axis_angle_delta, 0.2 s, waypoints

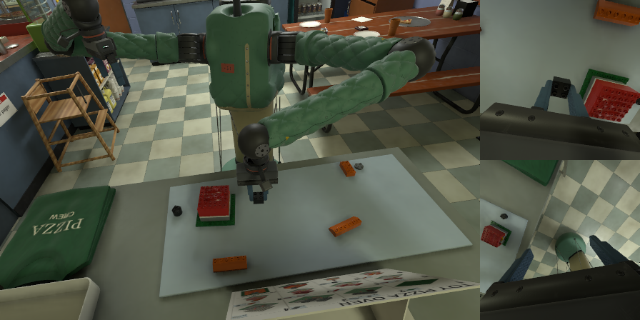R 577 -324 385, 0 0 -100, -52 -85 0, 110. L 791 186 114, 0 0 -100, 20 -98 0, 30. Base. Camera 1290 278 715, -72 -20 -66, -20 98 -8

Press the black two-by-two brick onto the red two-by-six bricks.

right position: 0.0 0.0 0.0; rotation: -0.96 -0.27 0.11 0.1
left position: 0.8 -5.7 0.5; rotation: -0.79 -0.57 0.24 0.2; gripper: 0.1
base: 0.0 0.0 0.0
